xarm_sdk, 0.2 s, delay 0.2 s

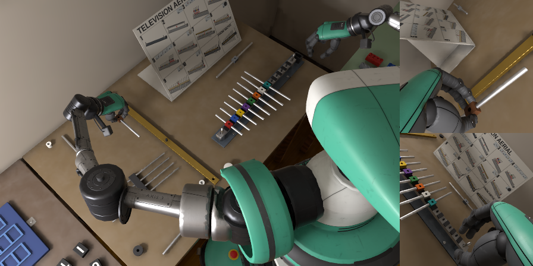R 506 -270 987, 5 7 -100, 62 78 8, 24, tips 15 28 124, 24 67 125, 6 66 125, -10 40 66, -21 39 60. L 561 429 866, 15 4 -99, -46 89 -3, 13, tips 15 -32 124, 24 -60 125, 7 -60 126, -10 -40 60, -21 -40 54. Base. Camera -100 360 1835, 46 -16 -87, -33 -95 0
right.set_servo_cartesian([505.8, -270.1, 986.9, 175.3, -0.3, 141.5])
right.set_gripper_position(211)
right.move_thumb(15.1, 27.7, 124.4)
right.move_index(23.5, 66.6, 125.5)
right.move_middle(6.5, 66.3, 125.0)
right.move_ring(-9.9, 40.0, 65.8)
right.move_little(-21.1, 38.8, 59.8)
left.set_servo_cartesian([561.0, 429.4, 866.5, -178.0, 9.0, -152.3])
left.set_gripper_position(115)
left.move_thumb(14.9, -31.6, 124.2)
left.move_index(24.1, -59.6, 125.2)
left.move_middle(6.5, -59.6, 125.5)
left.move_ring(-9.5, -40.1, 59.7)
left.move_little(-21.0, -39.6, 53.9)
base.move(0.0, 0.0, 0.0)

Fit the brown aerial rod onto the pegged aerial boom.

right.set_servo_cartesian([505.7, -270.4, 986.9, 175.3, -0.3, 141.5])
right.set_gripper_position(207)
right.move_thumb(15.1, 28.6, 124.2)
right.move_index(23.5, 66.7, 125.5)
right.move_middle(6.4, 65.7, 125.2)
right.move_ring(-9.9, 40.1, 65.7)
right.move_little(-20.8, 38.7, 59.8)
left.set_servo_cartesian([537.1, 330.2, 900.5, -177.6, 8.6, -152.0])
left.set_gripper_position(3)
left.move_thumb(16.5, -48.7, 118.8)
left.move_index(22.4, -51.9, 122.3)
left.move_middle(6.1, -50.8, 122.1)
left.move_ring(-10.0, -41.5, 56.6)
left.move_little(-21.1, -40.9, 51.9)
base.move(0.0, 0.1, 0.0)
